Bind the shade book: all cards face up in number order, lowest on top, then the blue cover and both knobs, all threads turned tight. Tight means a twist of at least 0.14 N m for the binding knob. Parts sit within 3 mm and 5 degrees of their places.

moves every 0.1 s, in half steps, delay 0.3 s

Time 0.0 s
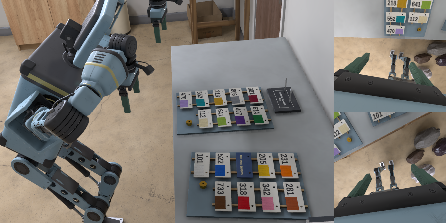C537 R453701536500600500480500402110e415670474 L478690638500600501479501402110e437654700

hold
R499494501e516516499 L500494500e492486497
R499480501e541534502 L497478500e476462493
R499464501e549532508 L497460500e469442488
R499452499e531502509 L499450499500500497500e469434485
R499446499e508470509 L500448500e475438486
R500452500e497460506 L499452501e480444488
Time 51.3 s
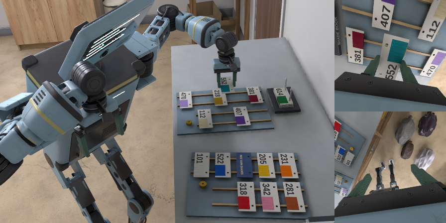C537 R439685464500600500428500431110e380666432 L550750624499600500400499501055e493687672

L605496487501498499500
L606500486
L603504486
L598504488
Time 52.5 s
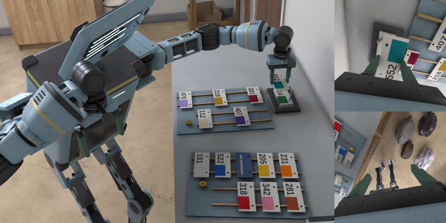C537 R439685464500600500428500431110e380666432 L602747617500600500400500500055e529697641

hold
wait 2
L513504502
L524508502
L524508499
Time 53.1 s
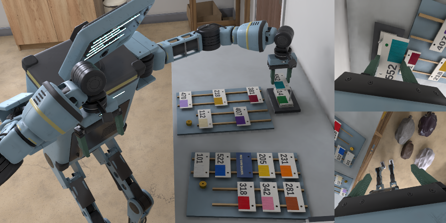C537 R439685464500600500428500431110e380666432 L602747617500600500400500500055e529697641

L517508500
L510510502
L503514500
L500518500
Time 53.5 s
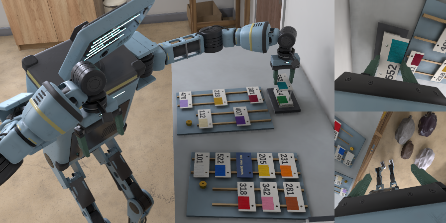C537 R440685464500600500428500431110e380666432 L607748618500600500400500500055e532699636

L500518500
L500516500
L500518500
L500524500
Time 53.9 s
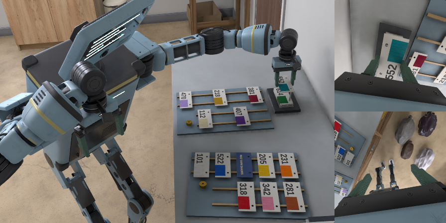C537 R440685464500600500428500431110e380666432 L607752617500600500400500500055e532699635

L500528500
L500534500
L500538500
L500534500
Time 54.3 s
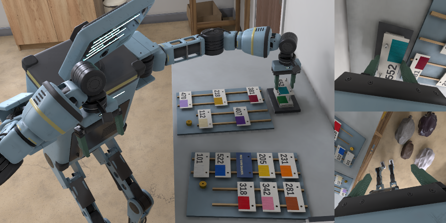C537 R440685464500600500428500431110e380666432 L607757618500600500400500500055e532701635

L500524500e503498497
L500512500
hold
hold
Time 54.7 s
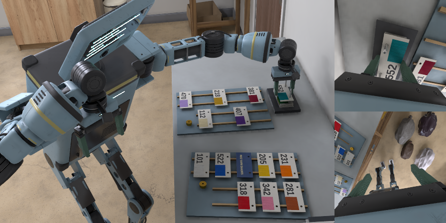C537 R440685464500600500428500431110e380666432 L607764618500600500400500500055e532702635

L500500500500502500511
hold
L500500500500500500500
hold
